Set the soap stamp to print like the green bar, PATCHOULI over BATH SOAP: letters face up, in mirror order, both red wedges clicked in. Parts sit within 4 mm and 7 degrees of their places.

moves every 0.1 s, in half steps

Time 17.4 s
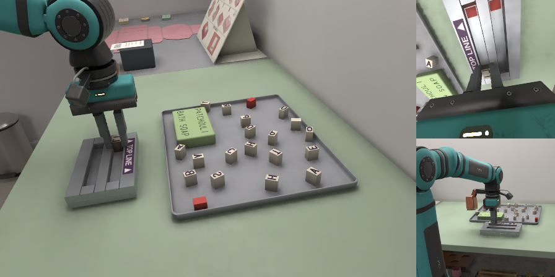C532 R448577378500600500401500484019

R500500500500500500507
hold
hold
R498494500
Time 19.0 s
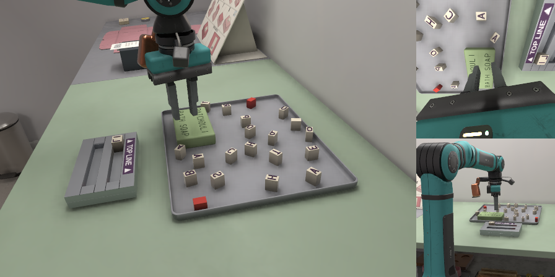C532 R485569390499600500409499459026

R645498546500470498500
R645498546500470500500
R647500546500470500500
R645502544502470498500
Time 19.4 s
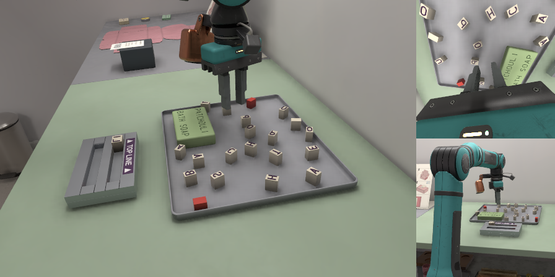C532 R509569398499600499418499443026

R634508544502472498500
R620514538502476498500
R592524529500480498500
R569528520500486498500
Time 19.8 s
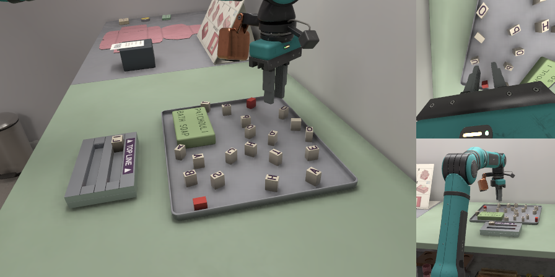C532 R530572405499600500427500432026

R538522511
hold
R504502501500498500500
hold
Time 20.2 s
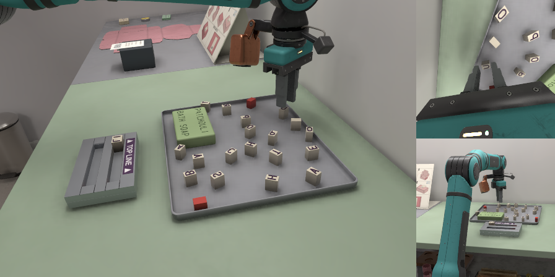C532 R535575407500600500429500429026

hold
hold
R496504499
R496514499
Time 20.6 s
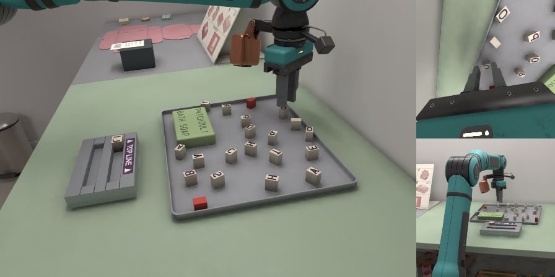C532 R536575407500600500430500429026

R498526498
R498530498
R498522498
R498510498500498498474
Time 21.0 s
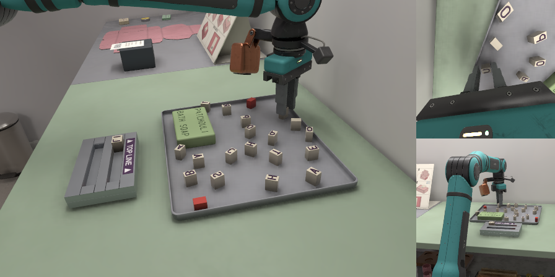C532 R536580407500600500430499429026

hold
hold
hold
R498494498
R498476498
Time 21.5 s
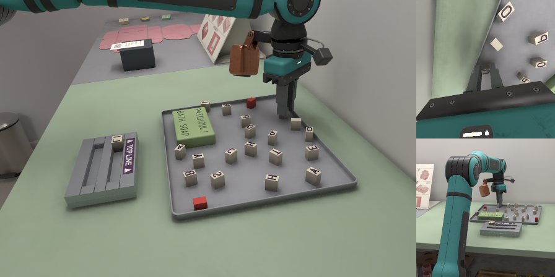C532 R536580407500600499430500428019

R496456499502502500500
R485436494502504500500
R472432489500506500500
R445442479500510500500
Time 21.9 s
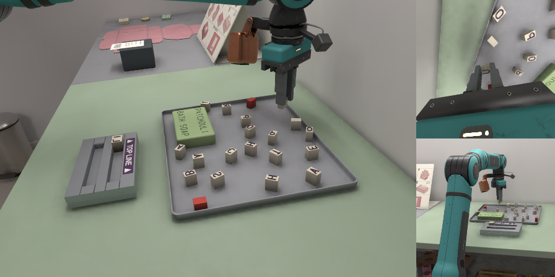C532 R534572406500600500429500429019

R418456470500516500500
R386472458500524500500
R367484450500528500500
R354494446500530500500
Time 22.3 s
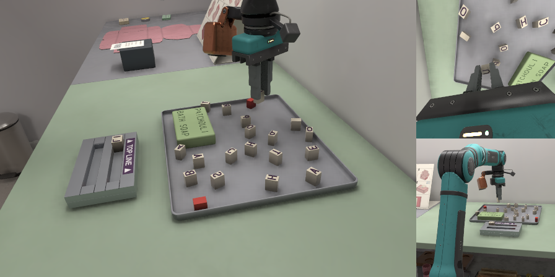C532 R518567400501600500421501438019

R352498446500530502500
R350498446500530502500
R350498446500530502500
R350498446500530500500
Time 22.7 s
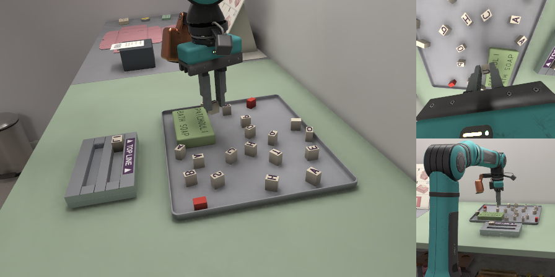C532 R493567391500600500412500453019

R350496446500530500500
R352498444500530502500
R352498446500530502500
R363504451500528502500
